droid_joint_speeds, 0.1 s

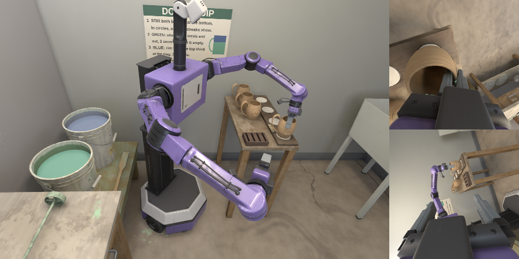R joints 106 44 48 53 49 -111 19, 598 -260 1063, -8 96 -25, 4 -25 -97, 94. L joints 108 49 50 67 -26 -78 34, 603 350 900, 4 -32 -95, 14 -94 32, 14. Torso joints 734. Base. Camera 644 -862 1629, -39 70 -60, 85 52 5

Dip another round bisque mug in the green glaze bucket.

[0.00, -0.01, 0.00, -0.01, 0.00, 0.00, 0.00, 0.00, 0.04, 0.01, 0.00, -0.01, 0.02, -0.06, 0.02, 0.85, 0.000, 0.000, 0.000, 0.00]
